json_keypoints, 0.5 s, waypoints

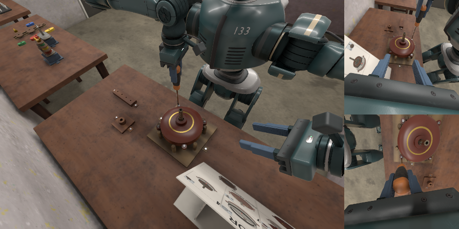R 288 -64 247, 1 -1 -100, 97 26 0, 29. L 369 235 273, -1 -84 -54, -100 6 -7, 54. Base. Camera 604 220 623, -39 -41 -82, -64 77 -8
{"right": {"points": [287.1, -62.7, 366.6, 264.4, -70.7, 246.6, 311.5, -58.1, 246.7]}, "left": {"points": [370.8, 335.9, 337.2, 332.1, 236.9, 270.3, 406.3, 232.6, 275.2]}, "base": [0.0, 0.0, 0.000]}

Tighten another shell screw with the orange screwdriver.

{"right": {"points": [286.1, -63.9, 365.5, 287.0, -74.0, 245.5, 288.9, -53.7, 245.5]}, "left": {"points": [370.8, 336.3, 336.9, 332.1, 237.3, 269.9, 406.3, 233.0, 274.9]}, "base": [-0.1, 0.0, 0.000]}
